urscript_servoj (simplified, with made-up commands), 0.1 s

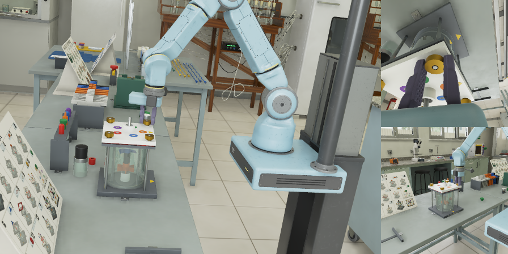R joints 12 30 22 115 -29 44 -66, 509 39 984, 0 0 -100, -97 24 0, 25. Torso joints 566. Base. Camera 664 1474 1421, -19 -94 -29, -98 16 12
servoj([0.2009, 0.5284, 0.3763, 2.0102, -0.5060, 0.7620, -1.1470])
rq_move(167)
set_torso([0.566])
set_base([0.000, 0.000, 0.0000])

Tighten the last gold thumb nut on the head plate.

servoj([0.0907, 0.5223, 0.2478, 1.9950, -0.4002, 0.7511, -0.7404])
rq_move(195)
set_base([0.000, 0.000, -0.0001])
